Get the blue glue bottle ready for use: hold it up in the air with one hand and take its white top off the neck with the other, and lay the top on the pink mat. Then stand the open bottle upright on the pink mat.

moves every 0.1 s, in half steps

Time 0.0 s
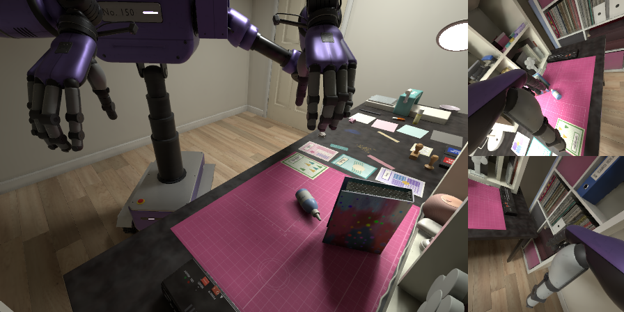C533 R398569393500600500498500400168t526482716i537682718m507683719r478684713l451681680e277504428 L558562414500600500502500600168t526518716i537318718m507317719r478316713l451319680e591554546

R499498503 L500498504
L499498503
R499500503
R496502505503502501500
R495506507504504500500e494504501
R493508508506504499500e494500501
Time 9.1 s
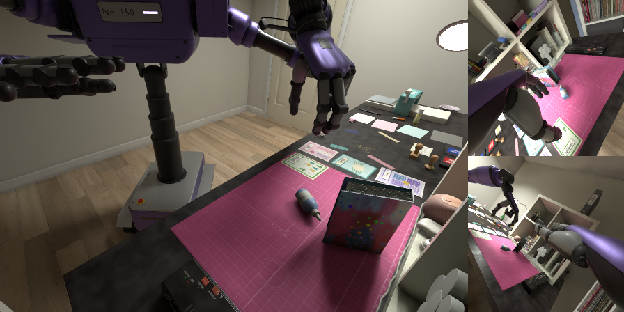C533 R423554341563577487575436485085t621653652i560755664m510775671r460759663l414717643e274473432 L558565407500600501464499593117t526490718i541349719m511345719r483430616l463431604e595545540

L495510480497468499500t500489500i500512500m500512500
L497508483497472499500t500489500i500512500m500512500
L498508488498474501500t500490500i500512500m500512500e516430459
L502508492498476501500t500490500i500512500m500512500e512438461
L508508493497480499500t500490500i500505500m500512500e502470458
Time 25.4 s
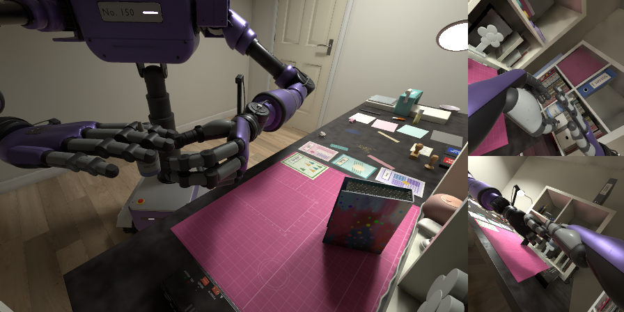C533 R441585343562577488576436485052t597682630i549751669m504769678r469754670l430715649e287500426 L468565348411502455455501589068t526465717i541371719m511371719r483429615l463432604e577569515

Rm521498502 L551518526e491526533
Ri482501498m522498501 L536512519
L517506509
Ri481501498m523497502
hold
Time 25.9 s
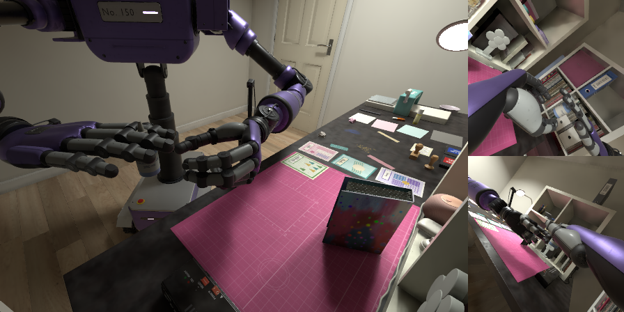C533 R441585343562577488576436485052t597682630i549751669m504768678r469754670l430715649e287500426 L474568350410501456456501590068t526465717i541371719m511371719r483429615l463432604e578572523

Ri480501498m524498501
Rm525498501
Ri479501498
Rm526497501 L502498503
Ri480500498m523498500
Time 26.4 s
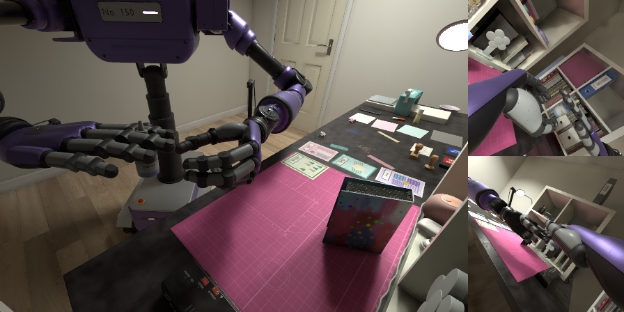C533 R441585343562577488576436485052t597682630i548752668m508767680r469754670l430715649e287500426 L475567350410500456456501590068t526465717i541371719m511371719r483429615l463432604e578572523

Ri480501497
Ri480500498m522499499 L500498504
Ri479499499
hold
Rt501500500i499499501m500500499
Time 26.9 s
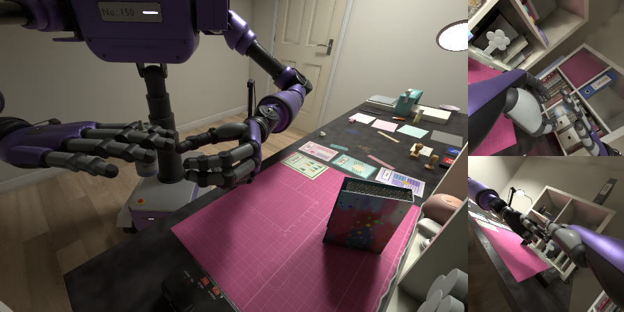C533 R441585343562577488576436485052t597682630i548751669m507768678r469754670l430715649e287500426 L475567351410500456456501590068t526465717i541371719m511371719r483429615l463432604e578572524

Rt525483507i497493508m500497503r500499501
Rt547439531i493484515m501483513r502492508l502499501
Rt532388559i492476520m502460521r505480516l508496506
Rt473353568i492473518m503450517r507464521l514495508
Rt402351543i493475515m504467508r506466515l516491511
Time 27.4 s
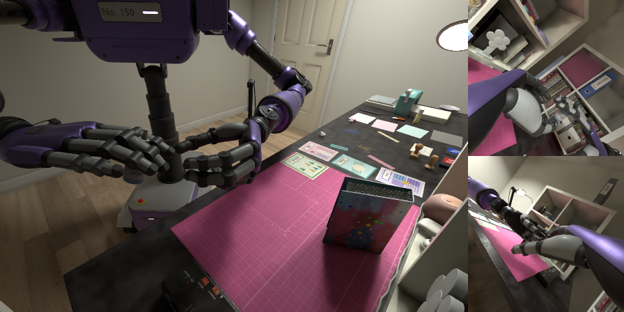C533 R441585343562577487576437485155t616537705i545719695m503717702r476721692l442710656e287500426 L475567351410500456456501590068t526465717i541371719m511371719r483429615l463432604e578572524

Rt396394508i493483509l512493508
Rt438448492i493489505m505492500r501493502
Rt476482492i493494502m505492500
Rt493491493i492497501m506492500
Rt497496495i491500500m507496500
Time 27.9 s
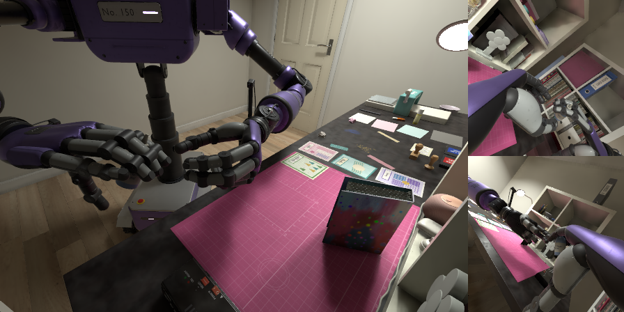C533 R441585343562577488576436485168t527456702i542701704m503705702r478709696l452700666e287500426 L475567351410500456456501590068t526465717i541371719m511371719r483429615l463432604e578572524

Rt499499498i491502499l499505496
Ri490504498m508499501
Ri489504497m509499501
Ri488505497
Ri488505496m510498501
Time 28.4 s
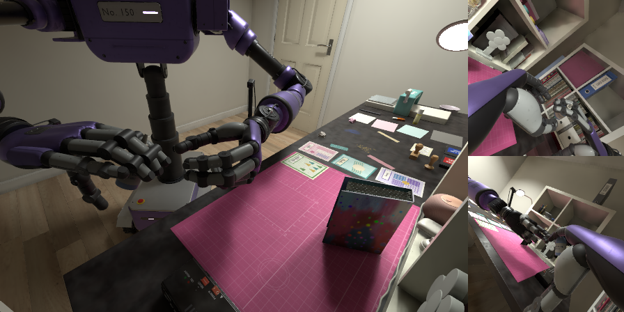C533 R441585343563577488576436485168t527457701i540703703m503708701r478709696l451703663e287501426 L475567351410500456456501590068t526465717i541371719m511371719r483429615l463432604e578572524

Ri487506496m511497502
Ri487506495m512496502
Ri486506496m513495503
Ri486507495m513494503
R505496509502508495500i485507495m514493503 L497496502497498504500
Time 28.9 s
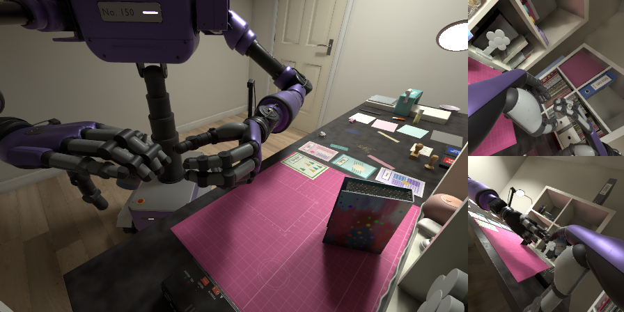C533 R441585343563577487575436484168t527457701i540704703m503710701r478708696l451703663e287501426 L475567351410500455455501589068t526465717i541371719m511371719r483429615l463432604e578572524

R511492515501516490500i484507494m515492503 L494494501495498507500
R516492521502522487500m515491503 L490494503494498510500
R520488519503524485500i483507494m516490504e466608517 L494492501495498512500
R519490521503522485500i482508494e472624523 L494494501495498512500
R514490517501520486500m517489504e483632528 L496496500496498509500
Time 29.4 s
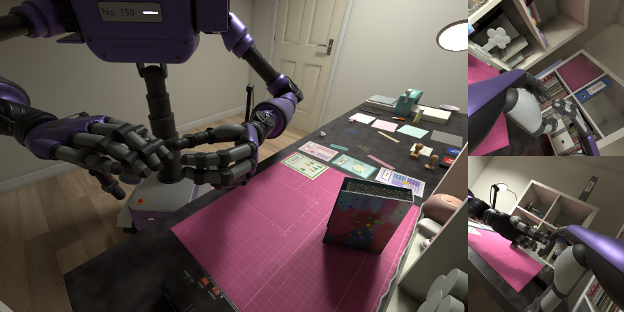C533 R446582347565572478565431467168t527457701i540705702m503710701r478708696l451703663e275520430 L473565350411491455454501589068t526465717i541371719m511371719r483429615l463432604e569583526

R512492514499516487500i481509493m518488504e498632533 L495498503497498506500
R514490513498514485500 L497492502497496506500
R515492514498512485500i480508493m519487505 L497494502497498506500
R515494514498514488500i479509493 L497496502497498506500
R516492512499516487500i479509492m520487505 L497496502498498508500
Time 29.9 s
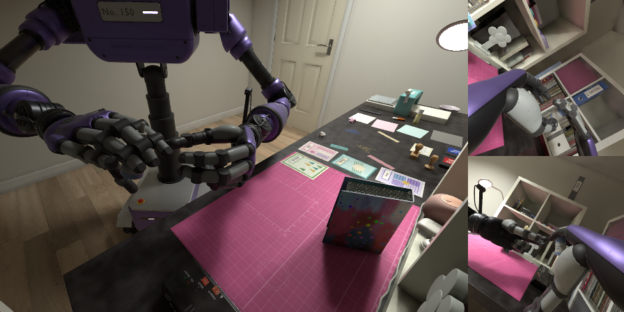C533 R449580349567568471554428457168t527457701i540706702m503709701r478708696l451703663e274554441 L472564350413485454453501588068t526465717i541371719m511371719r483429615l463432604e562590527

R516492512499518487500i478509492m521486505e551622558 L495496503496498509500
R515490510498518488500i477508492e556608558 L495496503495498507500
R519488510498520488500m522486505e569606565 L493494499495498507500
R524486514499524487500i476509491e585606574 L493490499496498509500
R527484515500528484500i475509491m523486504e601602581 L491492500497498511500
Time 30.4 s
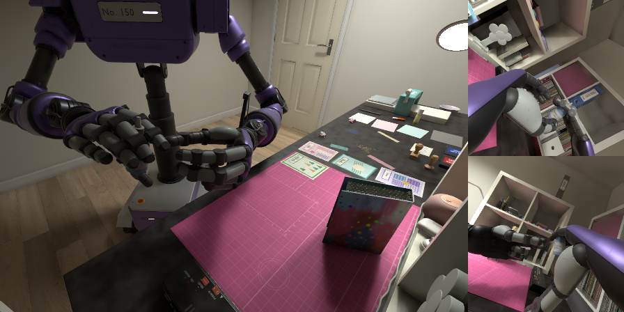C533 R454577350568562460538424447168t527457701i540705702m503708702r478708696l451703663e288582458 L470562349415476454452501588068t526465717i541371719m511371719r483429615l463432604e553598528

R530482513500530484500m524486504e617598590 L488492500495496512500
R534480511500532484500i474510491e634586595 L485490497493496513500
R536478512500536484500i473510491m525486504e643570596 L481486495494496515500
R535474510500538484500m526486504e646550592 L478484494493496513500
R535472510500536484500i472509491e648532589 L475484491496496509500
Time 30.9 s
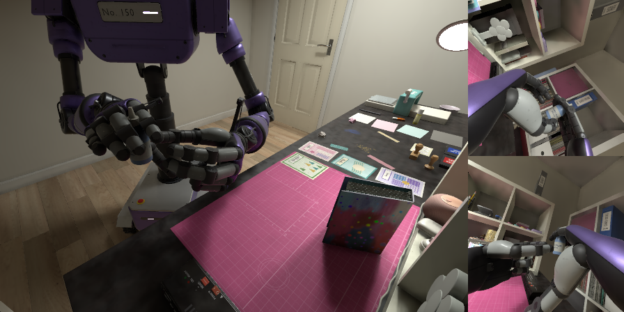C533 R461571351563553443507423436168t527457701i540707701m503707702r478708696l451703663e319603482 L466559347419465453450501587068t526465717i541371719m511371719r483429615l463432604e537609527

R536472507501534486500i471508491m527486504e644512580 L474484487498498505500
R531478506503530489500e619496557 L474484487500498504500
R524480505502524492500i471507491e584488531 L473486488
R512486505500514496500i471506491e543488508 L472486486
R506492503e514490492 L472484486
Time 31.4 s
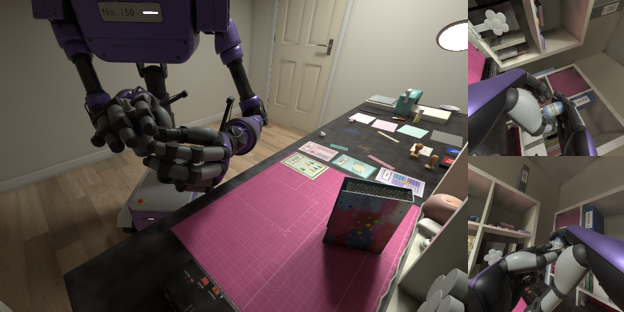C533 R466567351555549433487425435168t527457701i540706701m503707702r478708696l451703663e344604497 L459555343420462453449500586068t526465717i541371719m511371719r483429615l463432604e529612521

Re501492486 L475488489
L479488491
L489490497
Ri471508491 L494494501
hold
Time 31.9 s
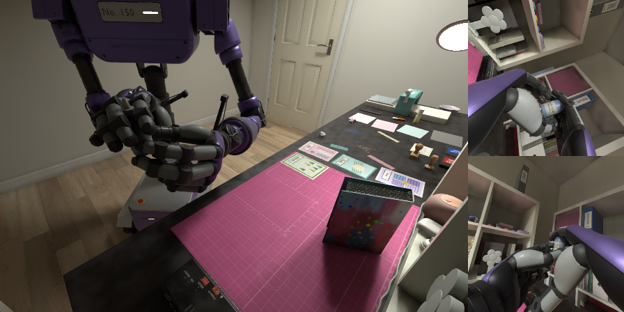C533 R466567350555549432487425435168t527457701i540707701m503708702r478708696l451703663e344604497 L455553341421462452448499586068t526465717i541371719m511371719r483429615l463432604e526612518

R506498506m527484504 L497498502499502498500i501500500
hold
hold
hold
L499494507503502498500t500496500i500499500m500504500
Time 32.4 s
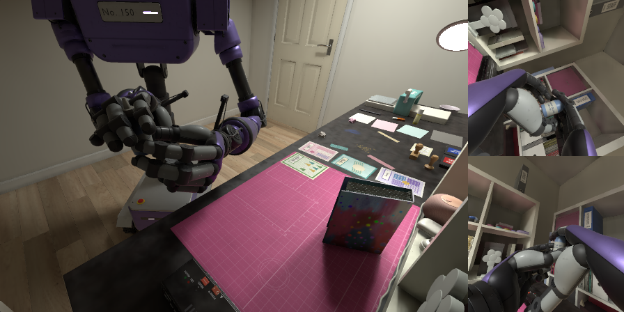C533 R466567350555549432486425435168t527457701i540707701m503708702r478708696l451703663e345604497 L455553341421463452449499586068t526465717i542371719m511371719r483429615l463432604e526612518

Rm527483504 L503494510507502496500
Ri471507492 L504494511509502495500t500496500m500504500
L503496510507502496500t500497500m500504500
L502496503503502496500t500497500i499500500m500504500
L499498503t500497500
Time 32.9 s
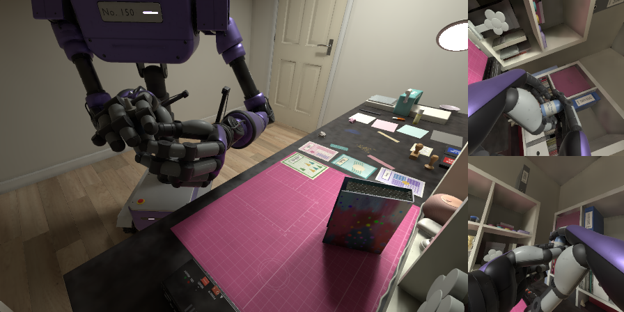C533 R466567351555549433487425435168t527457701i540707701m503706702r478708696l451703663e344604497 L457553342420468450449495586059t527459717i541370719m511378719r483429615l463432604e536607519

Lt500499500i500501500m500499500
L499498503t500497500i500503500m500501500r500500498l500500498
Rm527486504 Lt500499500i500501500r500500501l501500500
Ri471506492 Lt500496500i500502500m500503500r500500498l501500498
Li500502500m500503500r500500497l501499497
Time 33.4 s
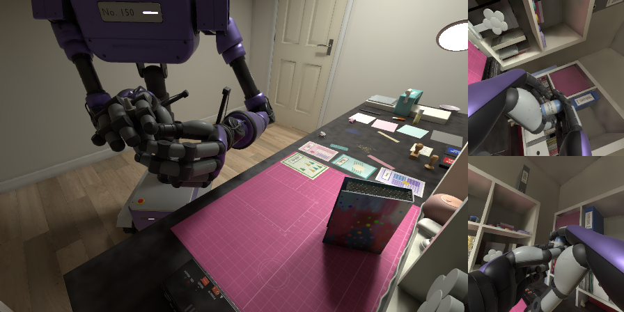C533 R466567351555549433487425435168t527457701i540707701m503706702r478708696l451703663e344604497 L457553342419467451449496586054t527456717i542370719m511380719r483429614l463431603e537607518

Lm500501500r500500501l501500500
L497496504500496500500t500498500r500500499l500500499
Rm527487505 L496496505499490498500m500501500r500500502l500501502
L495496507499484498500t500497500i500502500m500502500r500500499l500500499e421538503
Ri471506492 L495498507499480498500r500500502l500500501e399546508
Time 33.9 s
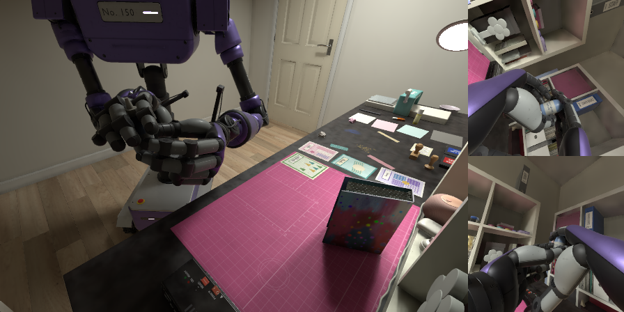C533 R466567351555549433487425435168t527457701i540706701m503707702r478708696l451703663e344604497 L456553342423469444442497581049t527452717i542372719m511382719r483430613l463432602e530611521

Rm527486504 L496498505497480499500t500496499i500503499m500502499r500499499l501499499e397542505
L497498504496484500500t499504500i500505500m500498500r500500502l501500502
L499498503497490502500
Rm527486503 L499498503i500503501m500498501
L501498502499498503500i500505500
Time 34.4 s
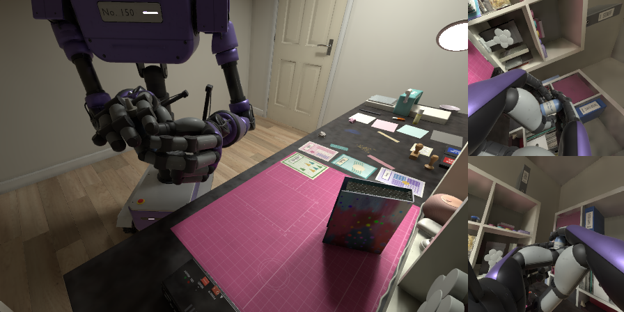C533 R466567351555549433488425435168t527457701i540706702m503707702r478708696l451703663e344604497 L456553342429469437434498575050t526455717i542377720m511381719r483430615l463432604e513618524

L501498502t500497500i500502500m500501500r500500499l500500499
Lt500500501i500503500m500501500r499500500l500501500
Lt500499500i500503500m500502500l501500500
Lt500496500i500506500m500505500r500500501l501500500
Rm527488503 Lt500495500i500506500m500505500
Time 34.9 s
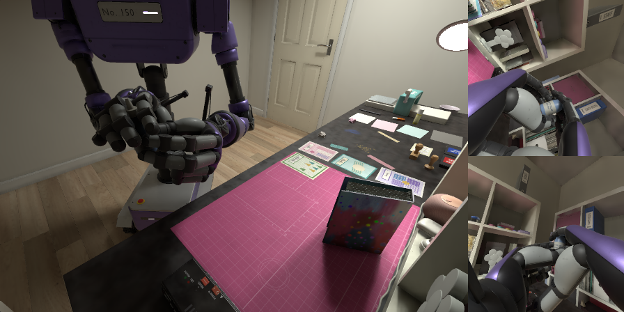C533 R466567351555549433488425435168t527457701i540706702m503706702r478708696l451703663e344604497 L456553342430468436434498575041t526452718i542384720m511385719r483430615l463432604e512618524

Lt500496500i500506500m500505500
Lt500501500i500501500m500505500
Lt500493498i499504499m500502499r500500499l500500499
Ri471507491m527488503 Lt501483496i499508498m500505498r500500495l500499496
Lt502474493i498512496m499508496r500500495l501499495
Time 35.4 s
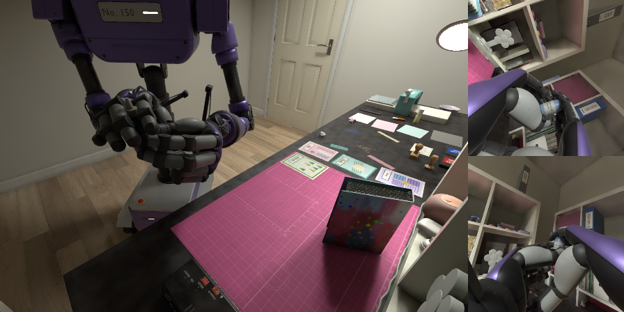C533 R466567351555549433488425435168t527457701i540706701m503706702r478708696l451703663e344604497 L456553342430468436434498575037t526450717i542386720m511387719r483430612l463431601e512618525

Lm499510496r500500495l502499496
Rm527489502 Li498513497r500499495l501499496
Lr500499495l501499496
Lr500499495l500499496
Lr499499495l500499496
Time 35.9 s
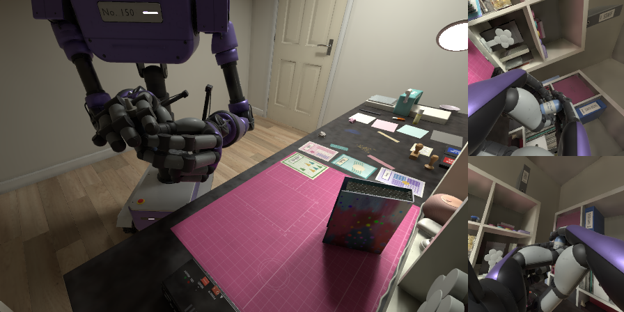C533 R466567351556549433488425435168t527457701i540706701m503707702r478708696l451703663e344604497 L456553342430468437434498575037t526450717i541386720m511388719r483429605l463429594e512618524

R499496503
R496496505497490499500e456494458 Lr499499496l500499496
R492496507497478499500e403488421
R484498504497472499500i471508492e373478401 Lm500510496r500498497l500499497
R482496505496468497500m527490504e366466396
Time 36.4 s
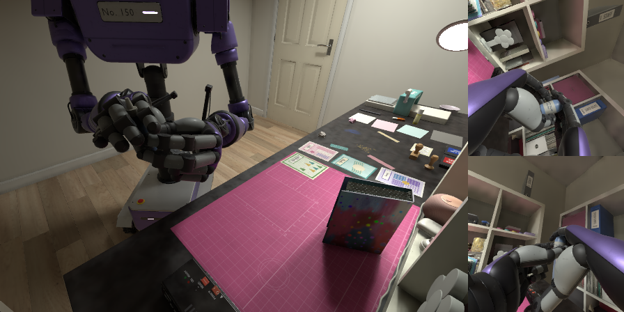C533 R465567352565547440496424435168t527457701i538707701m503707701r478708696l451703663e329603486 L456553342430468436433498574037t526450717i541387720m511388719r483427599l462428589e511619525

R485496506496466497500e366452396 Lr500497498l500499499
R482496505497466499500e380444405
R481498504497466499500m527487504e394442417
R484496504499466498500i472507491e407438424
R483496503498466497500e416432428
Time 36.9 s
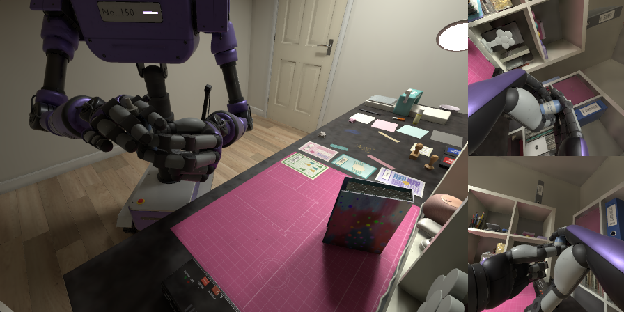C533 R463567354580545459511423437168t527457701i538706702m503709702r478708696l451703663e302593468 L457553342431468436433498574036t526450718i542387720m511388718r483425598l461427589e510619525

R483496503496468497500m527486504
R480498502497468499500 L499500503
R480496502499466498500i473507490m527485504
R481496499497468499500m527484504
R480496497497468499500
